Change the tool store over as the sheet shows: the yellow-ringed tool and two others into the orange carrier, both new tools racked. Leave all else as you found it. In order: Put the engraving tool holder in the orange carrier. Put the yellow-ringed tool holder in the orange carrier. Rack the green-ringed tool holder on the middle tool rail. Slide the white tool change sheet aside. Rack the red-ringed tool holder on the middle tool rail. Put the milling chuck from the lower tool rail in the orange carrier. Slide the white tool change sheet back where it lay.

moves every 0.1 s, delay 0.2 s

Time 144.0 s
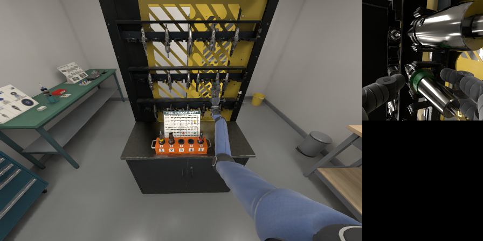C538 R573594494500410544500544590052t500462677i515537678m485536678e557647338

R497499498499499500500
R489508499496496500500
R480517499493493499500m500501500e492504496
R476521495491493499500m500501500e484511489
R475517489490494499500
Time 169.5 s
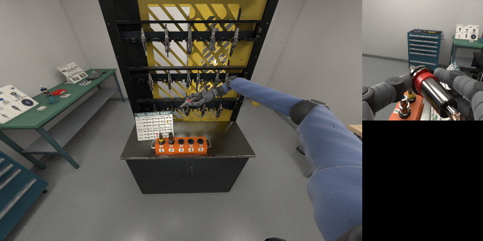C538 R513608442405522477477504597029t500474676i515526677m485526677e634570349

R487491510494506519500
R487492509494506519500
R487493508494506519500
R487494507494507519500
R488496506494507519500
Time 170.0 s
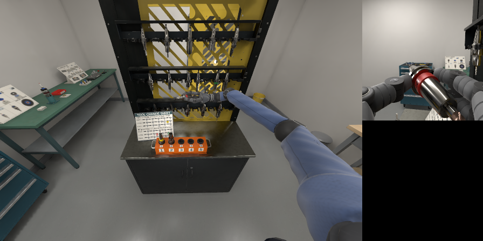C538 R507603449402488484483508598029t500474676i515526677m485526677e627595347

R489497505494507519500
R488497505493507519500e467555483
R488497504493506519500e464552482
R488496504494506519500
R488496505494507519500
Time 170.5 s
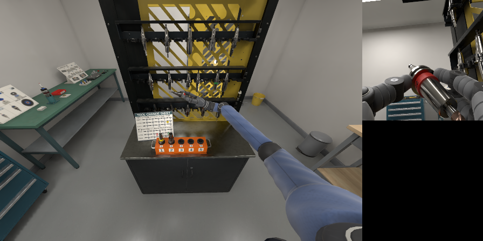C538 R502601454410455499491515598029t500474676i515526677m485526677e614625338

R489496505494507519500
R489496505494507519500
R489495506494507519500
R489494506495507519500
R489493507495507519500
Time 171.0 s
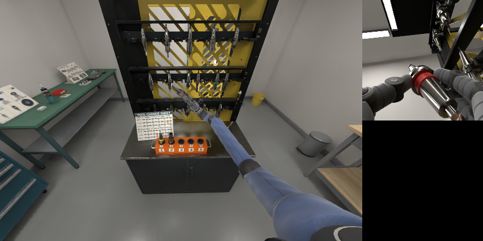C538 R499600458431430515496524597029t500474676i515526677m485526677e592649329

R490492508495506519500
R491491509495506520500e430514491
R491490510495507519500e429508493
R490489510496507519500
R491486512496506519500
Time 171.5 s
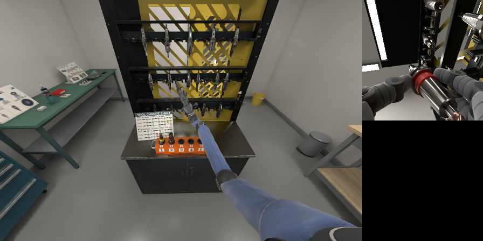C538 R497598464460413528498532595029t500474676i515526677m485526677e561662321

R492485513496506519500
R493484515496507519500
R494486511497505515500
R494489505
R498492500500501503500
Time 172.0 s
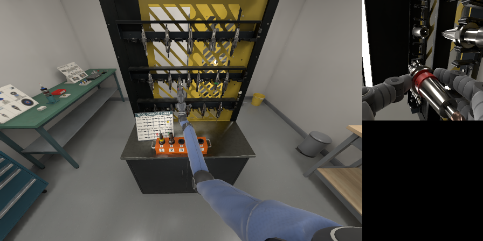C538 R496594472494408538498538592029t500474676i515526677m485526677e528660319

hold
R497494498500500500500
R497494504
R496494514500501500500
R497494520
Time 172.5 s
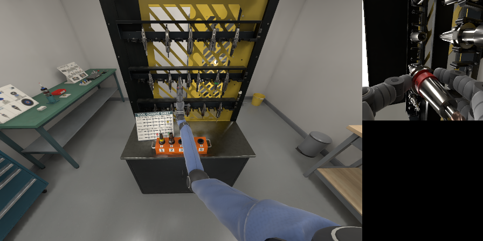C538 R496593473499408539497539592029t500474676i515526677m485526677e521658320

R497494519
R499495515
R499494510
R499494506
R499492505t500524490i500485496m500487496
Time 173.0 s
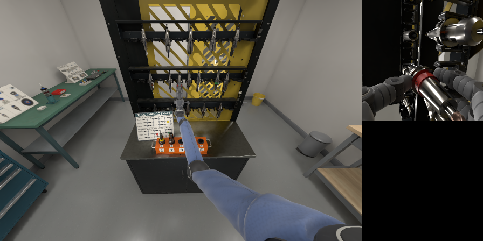C538 R495593482500408539498539592029t500474676i515525677m485525677e522650328

R499490505
R499488504
R498489502i500484495m500486496
R499493500
R499493502500500500500
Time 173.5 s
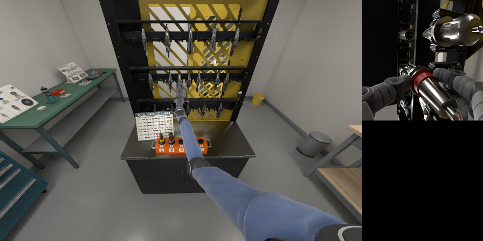C538 R495591485499408539498539592028t500474676i515525677m485524676e523647331

R499495504499500500500
R499495506498500500500
R499495509
R499496512498500500500
R499496514
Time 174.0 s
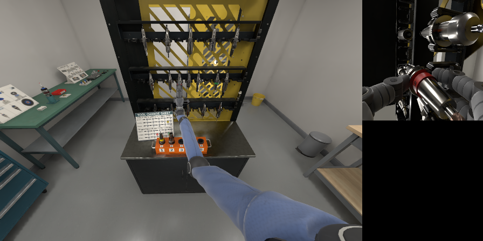C538 R495591487499408540498540592028t500472676i515523676m485522676e522647333

R499496515497500500500
R499496516
R499497516497500500500
R499498516
R499498516497500499500
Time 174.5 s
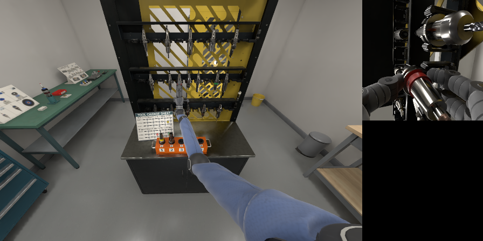C538 R494591491500409541498541591029t500464677i515515674m485515673e522644338

R499497516496500499500t500535489i500494498m500497499
R500497515
Ri500496499
hold
hold
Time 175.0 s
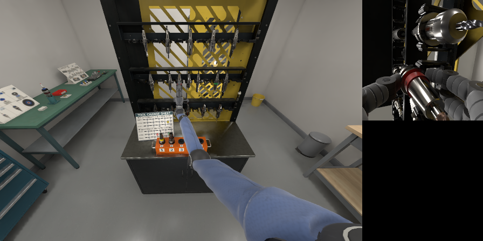C538 R494591494499408540498540592029t500461677i515513673m485512673e523640342

R499497510
R500497507496500500500
R500498505
R500499503
R500500503497500499500
hold
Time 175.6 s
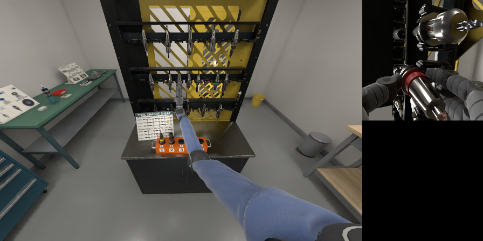C538 R495591493500408540498540592029t500462677i515514674m485513673e523641340

R500502505
Rm500496499
hold
R499503506
hold
hold
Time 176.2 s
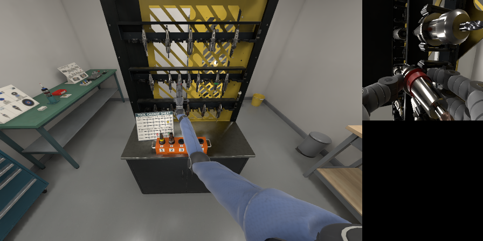C538 R495591492499409541498541591029t500464677i515516675m485515674e523642339

R500502501498500500500
R500502496500500500500
R500502492i500492497
R500501489501500500500i500489496m500492497
R500501487501500500500t500529490
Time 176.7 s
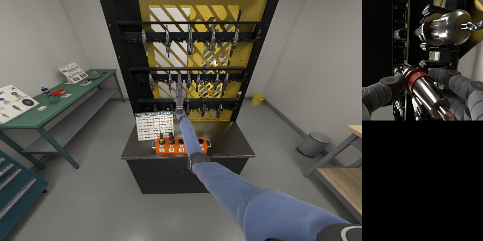C538 R495591491499409540498540591028t500467677i515518675m485517675e523643338

R500497489501500500500
R499495491
R499495492
R498496494501500500500
hold
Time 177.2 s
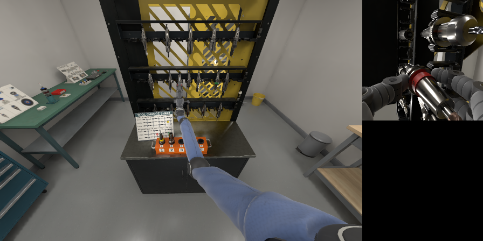C538 R495592485499408539498539592028t500471677i515522676m485521675e523648331

hold
R498496499
R498496501
R498496503t500524491i500482495m500486496
R498497505
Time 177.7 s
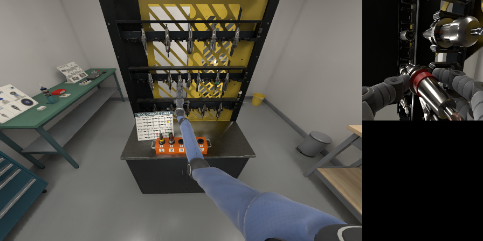C538 R495592484499408539498539592028t500473677i515524676m485522676e523648331

R499497506
R499498506499500500500
R500497507498500500500
R499497509
R499497511497501500500t500528489i500487495m500490497
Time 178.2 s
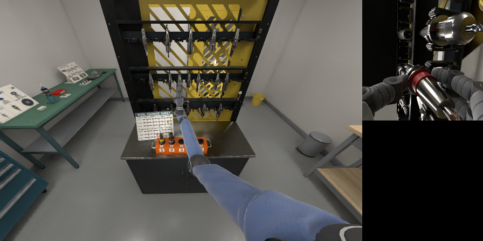C538 R495592487499408538498538592028t500471677i515522676m485521675e523645335

R500497513
R500496514496500500500
R500496514i500491497
R500496513
R500496511m500496499
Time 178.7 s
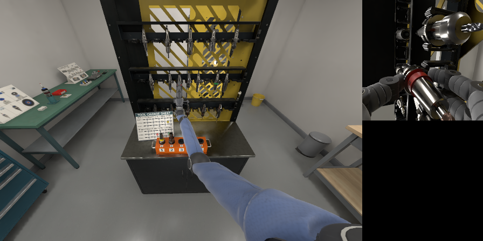C538 R494593490499408540498540592028t500465677i515517675m485515674e523643338

hold
hold
hold
R500495509
R500495511496500500500
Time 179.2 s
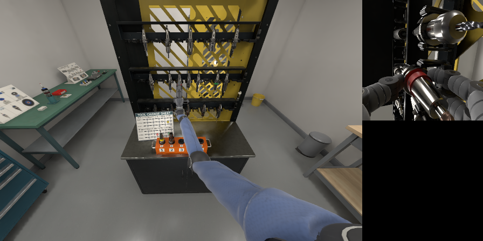C538 R494593492499408540498540592028t500465677i515516675m485515674e523642339

R500495513
R500495514496500500500
R500495515
R500494515
Rm500498499
